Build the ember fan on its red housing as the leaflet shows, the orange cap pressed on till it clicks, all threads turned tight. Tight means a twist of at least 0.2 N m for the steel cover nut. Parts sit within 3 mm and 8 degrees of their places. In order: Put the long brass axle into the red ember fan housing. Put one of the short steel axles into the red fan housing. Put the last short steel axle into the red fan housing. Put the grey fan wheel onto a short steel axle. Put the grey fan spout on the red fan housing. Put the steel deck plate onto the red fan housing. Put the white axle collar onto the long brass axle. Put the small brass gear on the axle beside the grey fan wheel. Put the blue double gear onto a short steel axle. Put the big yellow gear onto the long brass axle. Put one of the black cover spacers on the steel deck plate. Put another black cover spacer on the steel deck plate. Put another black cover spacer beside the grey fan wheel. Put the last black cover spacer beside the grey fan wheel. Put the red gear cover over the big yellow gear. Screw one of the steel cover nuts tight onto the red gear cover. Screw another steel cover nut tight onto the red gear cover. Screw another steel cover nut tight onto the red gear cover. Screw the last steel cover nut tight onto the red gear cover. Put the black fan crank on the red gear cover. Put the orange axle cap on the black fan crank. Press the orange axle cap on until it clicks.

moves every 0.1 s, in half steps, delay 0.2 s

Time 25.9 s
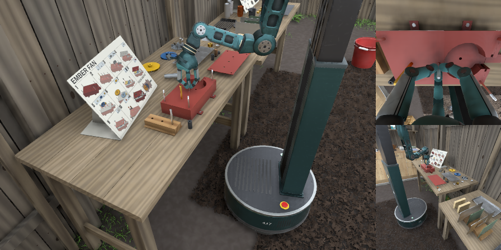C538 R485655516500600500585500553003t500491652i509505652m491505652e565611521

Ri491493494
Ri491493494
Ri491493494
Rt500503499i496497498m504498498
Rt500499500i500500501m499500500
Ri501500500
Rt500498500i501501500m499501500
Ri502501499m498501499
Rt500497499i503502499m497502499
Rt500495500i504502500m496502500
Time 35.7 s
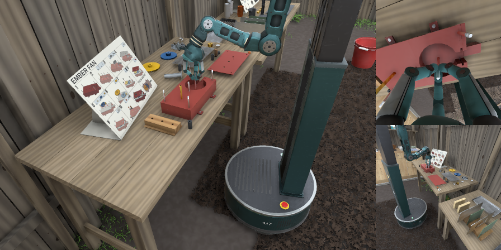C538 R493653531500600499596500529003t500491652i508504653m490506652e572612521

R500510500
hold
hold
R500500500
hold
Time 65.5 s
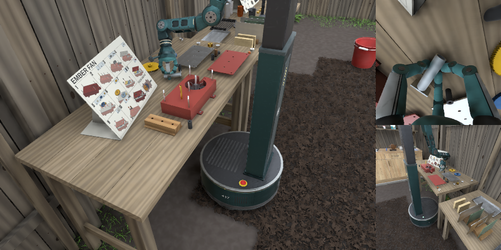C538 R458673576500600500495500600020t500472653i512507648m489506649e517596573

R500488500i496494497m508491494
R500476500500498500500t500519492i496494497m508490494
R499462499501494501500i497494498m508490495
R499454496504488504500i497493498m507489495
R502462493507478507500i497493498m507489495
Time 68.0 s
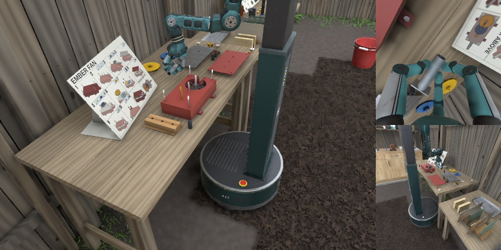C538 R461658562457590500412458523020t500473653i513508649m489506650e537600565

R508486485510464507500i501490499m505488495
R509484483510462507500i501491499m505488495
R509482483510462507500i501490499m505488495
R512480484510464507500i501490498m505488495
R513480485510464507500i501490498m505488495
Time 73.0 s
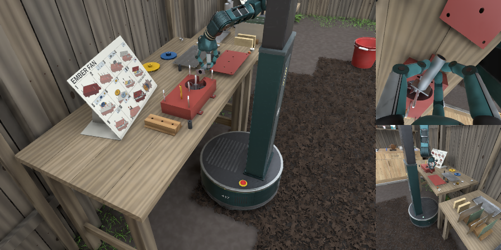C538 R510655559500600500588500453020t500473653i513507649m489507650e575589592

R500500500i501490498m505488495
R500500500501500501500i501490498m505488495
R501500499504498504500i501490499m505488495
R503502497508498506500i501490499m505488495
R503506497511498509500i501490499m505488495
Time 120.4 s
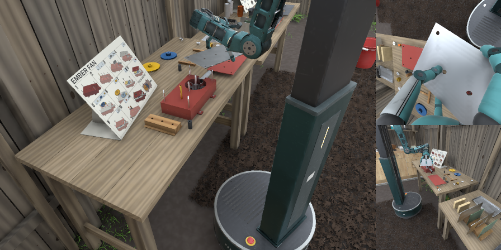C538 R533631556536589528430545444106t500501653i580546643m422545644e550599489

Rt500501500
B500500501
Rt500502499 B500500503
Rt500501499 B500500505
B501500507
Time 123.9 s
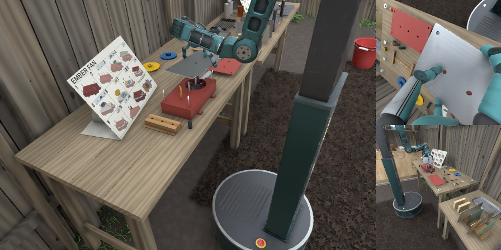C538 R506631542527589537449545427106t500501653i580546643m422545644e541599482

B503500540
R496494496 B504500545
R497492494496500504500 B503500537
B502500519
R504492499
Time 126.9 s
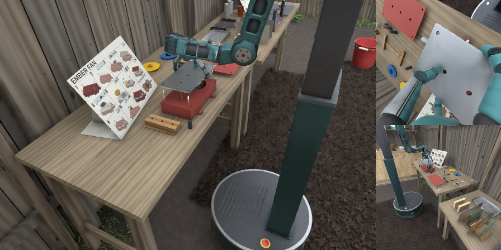C538 R494640534522587544459549423106t500502653i580546643m422545644e538599478

R501504499
hold
R500496497
hold
hold
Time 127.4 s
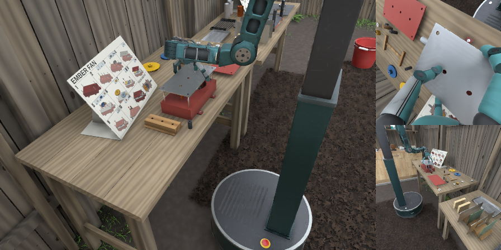C538 R494643533523587544459550424106t500501653i580546643m422545644e538599478

Rt500499500
hold
R500494497t500499501
R500498497t500500501
R500504497
R500506497t500501499
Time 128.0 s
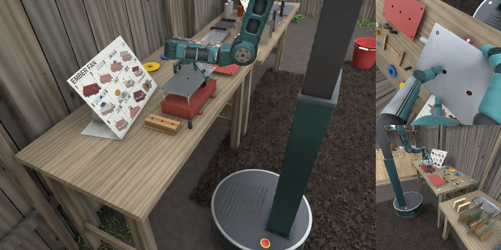C538 R494643533523587544459550424106t500501653i580546643m422545644e538599478

R500504497t500500499
R500504497
R501504499t500500501
R501504499t500500501
R500504497
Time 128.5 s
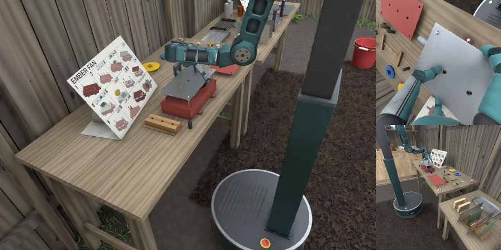C538 R494646533523587544459550424106t500501652i580546643m422545644e538599478

Rt500501499
hold
hold
R501504499t500500501
R501518499496500501500t500503499
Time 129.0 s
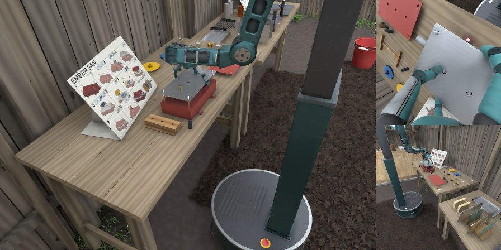C538 R494648533523587544459550424106t500501652i580546643m422545644e537599478

R500524497t500501499
R497522497t500501500
R500518497497500503500t500500501
R500512497499500501500t500501500
R499506496t500502498
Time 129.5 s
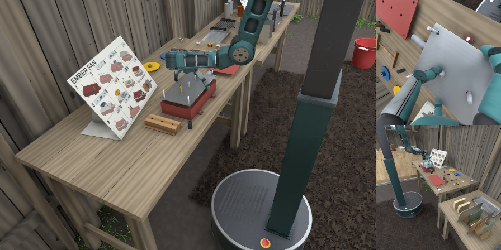C538 R494655533524586545460551424106t500502653i580546643m422545644e536598478

R499504496499500501500t500501498
R500506497t500501499
R500506497t500499501
R500508497496500501500t500500501i425457454
R500510497t500501500
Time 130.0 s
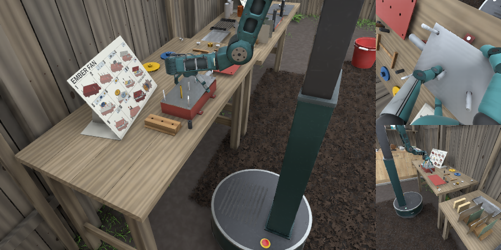C538 R494657533524585547460553425106t500501652i580546643m422545643e534598478

R500510497t500500501
Rt500500499
Rt500499500
hold
Ri443467477m556468479
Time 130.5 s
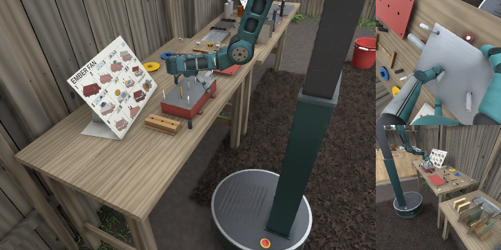C538 R494657533523585546460552425106t500501653i580546643m422545644e534598479

Rt500486505i449470488m548472486
Rt500455508i468481502m530483502
Rt500419498i498499503m500500502
Rt500414482i513508495m485509494
Rt500438477
Rt500471484i510506495
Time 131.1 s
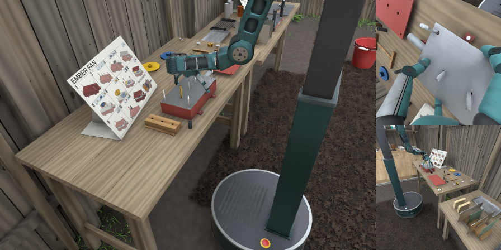C538 R494658533523586546460551424148t500439659i582547643m419547643e534598479

Rt500488492i505503497m494503497
R503500500t500495495
Rt500497497
hold
Rt500500499
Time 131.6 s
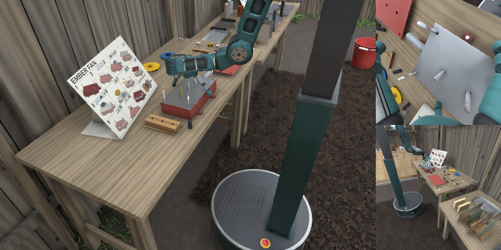C538 R494658533524586546460552424148t500392636i595555637m405555637e534598479

hold
R500498500
R500490500
R500478500
R500460500
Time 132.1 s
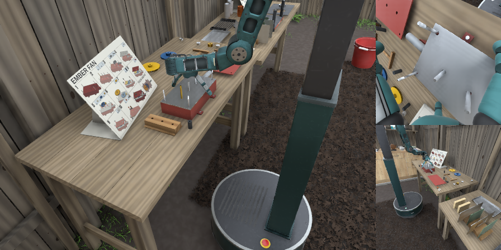C538 R494658533524586546460552424148t500392635i595555637m405555637e534598479

R500448500
R501454501
R503468500
R501484499
hold
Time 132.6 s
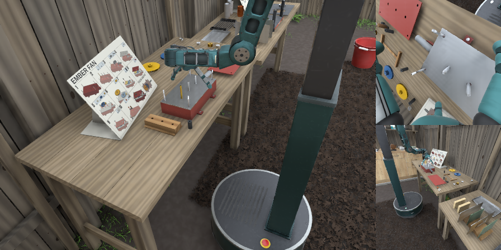C538 R494648533524586546460552424148t500392635i595555637m405555637e537598478

R499500501
hold
hold
hold
Rt500501501i499499501m501499501
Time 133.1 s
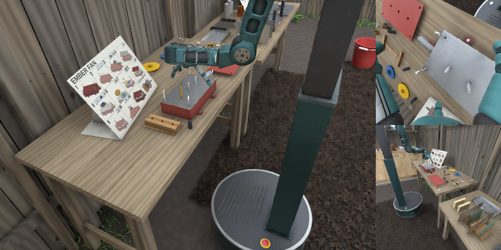C538 R494646533524586546460552424148t500392635i595555637m405555637e537598478

Rt500506506i494496505m506496505
Rt500516512i486492511m514492511
Rt500520515i482489513m518489513
Ri484491511m516491511
Rt500508505m510494506
hold
Rt500502501
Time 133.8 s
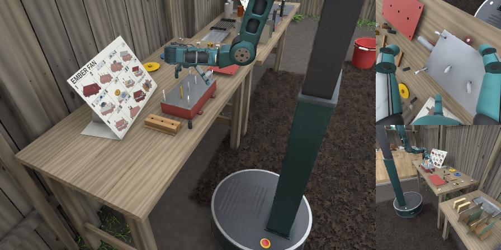C538 R494646533524586546460552424148t500412651i576544651m424544651e537598478

hold
R500494500t500507501i494497500m505497500
R500484500t500512500i490494500m510494500
R501468501t500511500i491495500m510494500
R504448502499502501500t500508499i491495499m509495499
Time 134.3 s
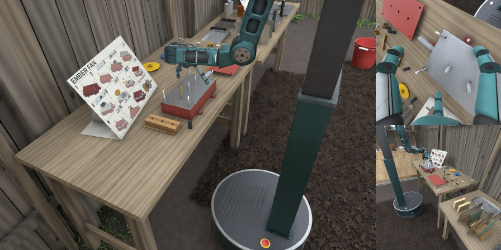C538 R494646533524586546460552424145t500419653i570540653m430540653e537598478

R522448509490504504500t500506500i491495500m509495500
R553466522478508509500t500506500i491495500m510494500
R581488529472510514500t500506500i490494500m510494500
R595502530472510520500t500507500i490494500m510494500
R601510527475508520500t500507500i490494500m510494500
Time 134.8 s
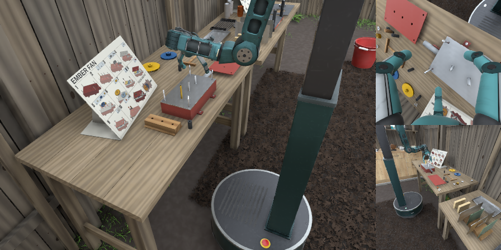C538 R501636536521591535455541421112t500433653i555532653m446531653e544600478

R605512523478510517500t500508500i490494500m510494500
R607516522482510513500t500508500i490494500m510494500
R604520522488510508500t500509500i490494500m510494500
R604524522491510505500t500509500i489494500m510494500
R604528519491510502500t500510500i489494500m511494500
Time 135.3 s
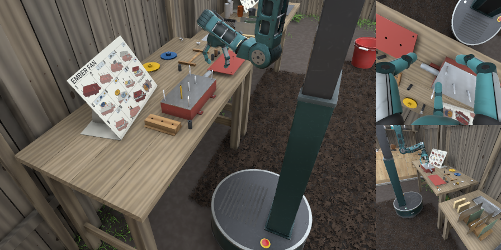C538 R528639542508599513443515419081t500445653i540523653m461523653e557600471

R607530516491510502500t500512500i489494500m510494500
R607530513493510501500t500512500i495497500m505497500
R607528510494510503500t500512500i496498500m504498500
R606528509496510504500t500506500
R607528508497510503500t500503499i493496498m507496498
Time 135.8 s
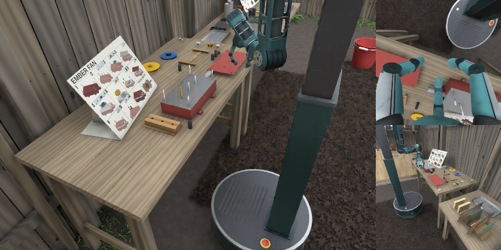C538 R556646546504600505436506424050t500462653i527515653m474515653e556600466

R607528508499510501500t500502500i499499500m501500500
R606528509497508500500i498499499m501499499
R606528509497508500500t500506499i495497498m505497498
R596526507497508500500t500504500i502501500m498501500
R580522505497506500500t500503499i498499499m502499499
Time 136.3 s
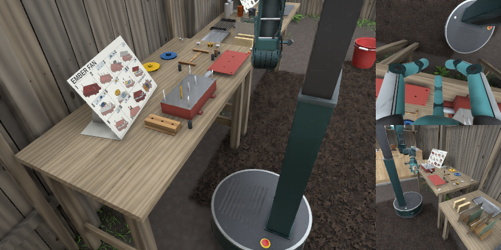C538 R584654548501600501429501429039t500468653i522513652m477513652e554600472

R561516504500504500500t500500501i504502502m496502502
R541510500500504500500i503502501
R523506501
hold
hold
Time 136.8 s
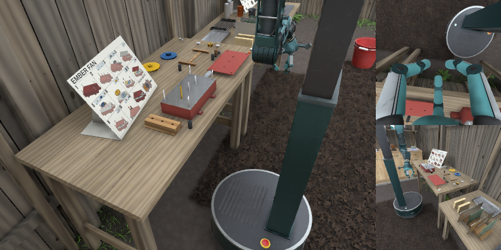C538 R601658548499600500426499433039t500471653i524514652m476514653e557600479

R499500499
hold
B500500497
B500500489
B500500478
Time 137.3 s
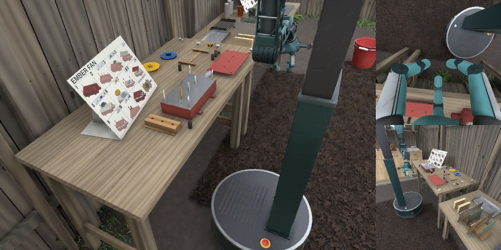C538 R601658548500600500426500433040t500471653i525514652m476514653e557600479

B500500465
R503500500 B500500454
B500500445
B500500437
B500500430
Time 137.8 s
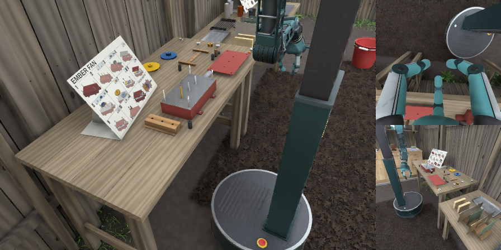C538 R611658545500600500419500442040t500471653i525514652m476514653e559600481

B500500425
B500500422
B500500420
B500500420
B500500422
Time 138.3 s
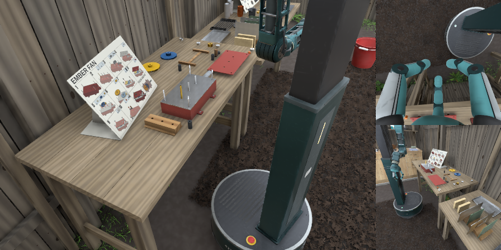C538 R631658531500600500406500466040t500471653i525514652m476514653e564600484

B500500426
B500500432
B500500439
B500500448
B500500458
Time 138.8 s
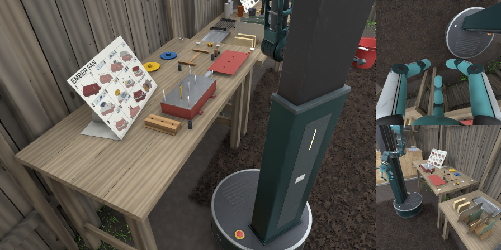C538 R647658513500600500400500492040t500471653i525514652m476514653e569600485

B500500469
B500500480
B500500491
R498500502 B506500491
B516500481
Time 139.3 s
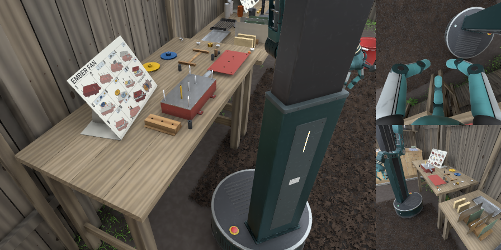C538 R652658503500600500400500505040t500471653i525514652m476514653e572600485

B528499465
R500500506 B538498451
B547497440
B554497433
B557496428
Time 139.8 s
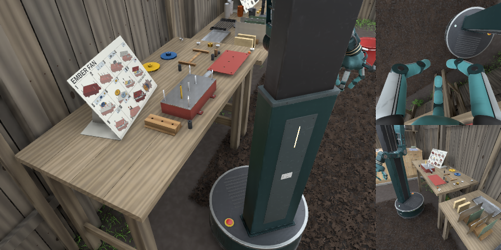C538 R653658506500600500401500516040t500471653i525514652m476514653e571600500

B558496426
B557496428
R501500498 B553497434
B546497442
B537498452
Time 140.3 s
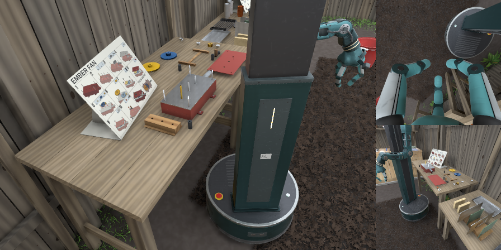C538 R656658513500600500409500542040t500471653i525514652m476514653e575600529

B527499466
R500500496 B516499481
R498500496 B506499494
B502499504
B502499513
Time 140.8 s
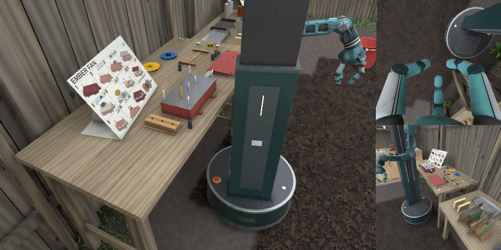C538 R658658517500600500416500554040t500471653i525514652m476514653e579600541

B505500522
R501500506 B507500531
B509500538
B511500545
B513500553
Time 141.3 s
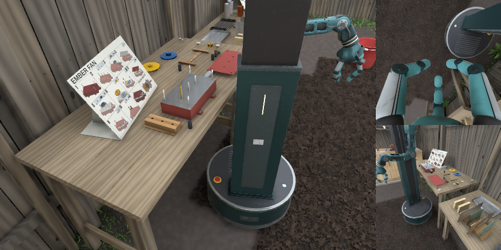C538 R659658526500600500412500547040t500471653i525514652m476514653e577600544

B514500560
B515500566
B516501571
R500500502 B518501577
B519501581
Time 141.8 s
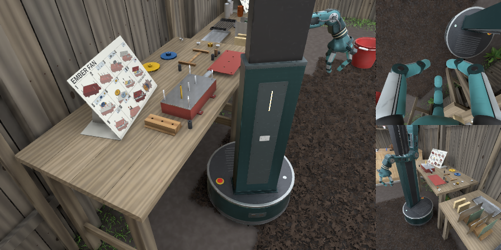C538 R657658551500600500404500528040t500471653i525514652m476514653e573600553

B520501584
B520501587
B520501589
B520502590
B521502590
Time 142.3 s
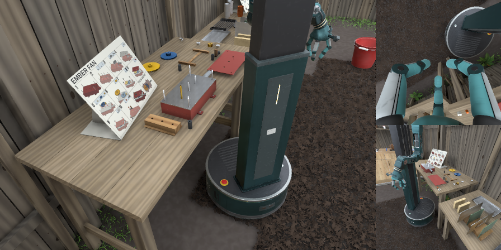C538 R646658585500600500400500500040t500471653i525514652m476514653e565600563

B521502588
B520502585
B519502583
B518502579
B518502574
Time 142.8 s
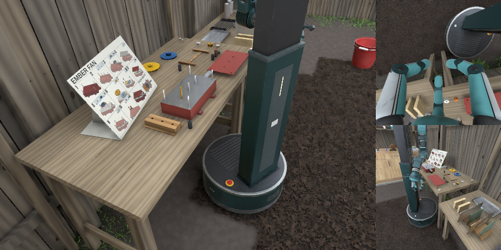C538 R623658616500600500405500469040t500471653i525514652m476514653e553600570

B517501569
B515501563
B513501558
B512501551
B511501543
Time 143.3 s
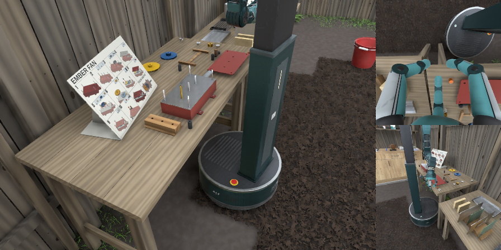C538 R598658636500600500416500445040t500471653i525514652m476514653e543600573

B509501535
B507501527
R501500499 B505501519
B503501511
hold
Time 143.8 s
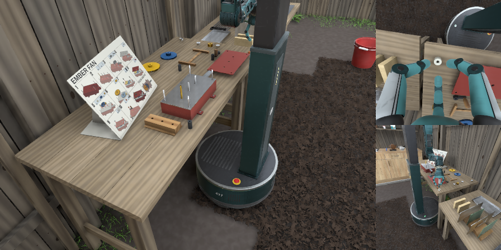C538 R582658643500600500425500434040t500471653i525514652m476514653e537600574

hold
R503510500 B500500500
R504520499
R506524500
R504522499
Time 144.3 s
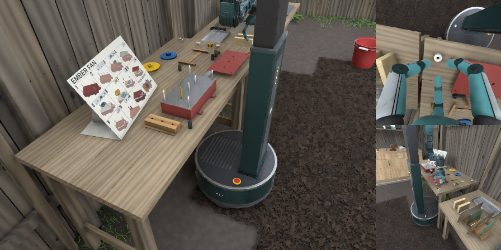C538 R582660644500600500426500433040t500471653i525514652m476514653e537600574

R503512500
hold
R500500500
hold
R499502499
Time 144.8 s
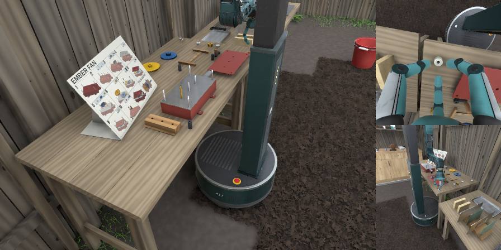C538 R582663644500600500426500433040t500471653i525514652m476514653e537600574

R497510500
R497520500
R499532501
R499542501
R499538501
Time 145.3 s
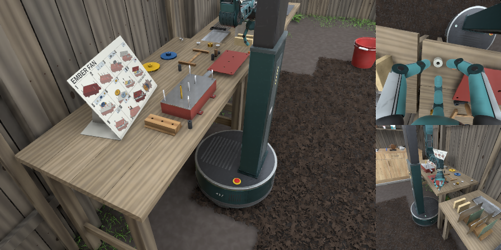C538 R582667643500600500426500433040t500471653i525514652m476514653e537600575

R500526500
R501512501
R500504500
hold
hold
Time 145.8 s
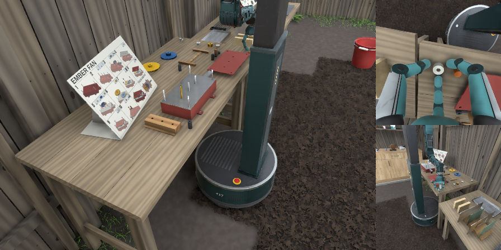C538 R582673644500600500426500433040t500472653i525514652m476514653e538600576

Rt500506500i496498500m505497500
hold
Rt500506500i496498500
Rt500506500i496498500m505497500
Rt500506500i496498500m505497500
Rt500506500i496498500m505497500
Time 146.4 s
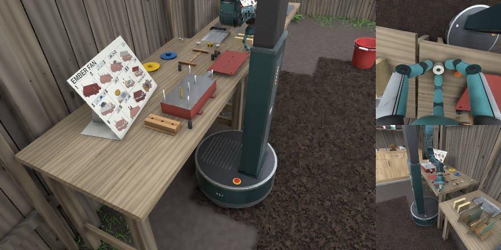C538 R582673644500600500426500433029t500478653i521512652m481511653e538600576

Rt500506500i496497500m505497500
Rt500501500i496497500m501499500
Rt500504498i496498498m505497497
Rt500507496i492495496m509495495
Rt500510495i489494494m512493493
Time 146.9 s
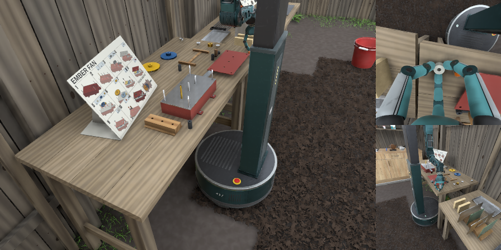C538 R582673644500600500426500433020t500483654i517510653m484509653e538600576

hold
hold
hold
R500490500
R497476500500502500500
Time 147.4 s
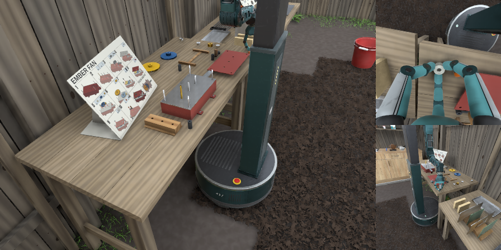C538 R582673644500600500426500433018t500484652i517510652m486508652e538600576

R487458498499504501500
R472448496497506503500
R441452489495510507500
R413462482494516511500
R398470475494522511500
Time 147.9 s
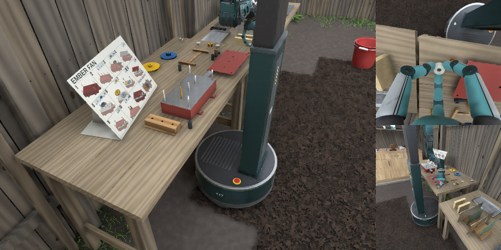C538 R575663643498600498422497437018t500484652i517510652m486508652e535600572

R394476470495528510500
R392482463495530510500
R397484459497532508500
R397486456497534508500
R396490452500534508500
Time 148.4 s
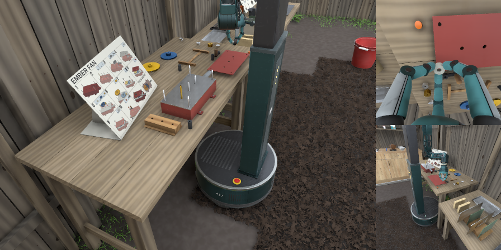C538 R547657634489599497410489458018t500484652i517510652m486508652e534600563

R397496448500530511500
R402502447498528513500
R402506447497526514500
R402508444495524515500
R403510442495522518500
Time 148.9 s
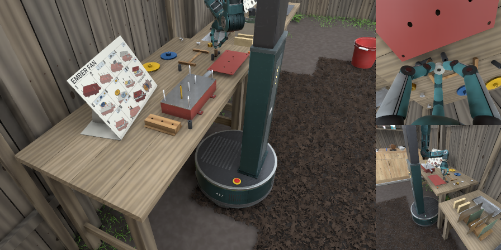C538 R521656621481598501403481484018t500484652i517510652m486508652e539599556

R402512441495520518500
R402512438494520520500i489493494m510494495
R405510435491522519500
R409508431489522518500
R412504429489524518500
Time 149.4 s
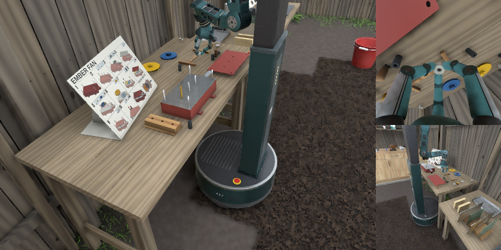C538 R495658605467594502406466504018t500484652i517510652m486508652e545599558

R417498422488526517500
R421494418485528514500
R429490411484528509500
R436484404484528506500
R447478399483528502500
